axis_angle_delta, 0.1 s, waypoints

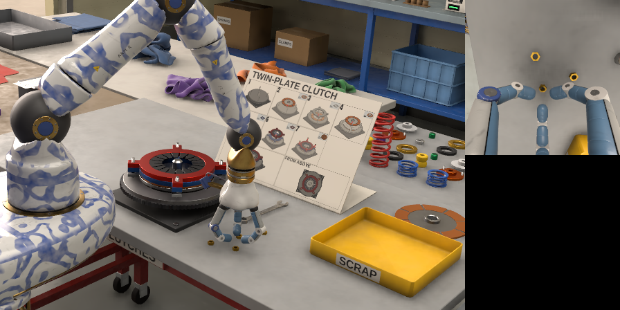R 414 -212 27, 0 1 -100, 94 -35 -1, 26, tips 0 -21 132, 18 11 133, -18 10 133. Base. Camera -721 -1141 822, 71 60 -37, 66 -75 6

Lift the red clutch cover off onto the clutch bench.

position: 0.0 0.0 0.3; rotation: -0.29 -0.18 0.94 0.4; gripper: 2.5; thumb: 0.0 0.0 0.0; index: 0.0 -0.1 0.0; middle: 0.0 0.0 -0.1
base: 0.0 0.0 0.0
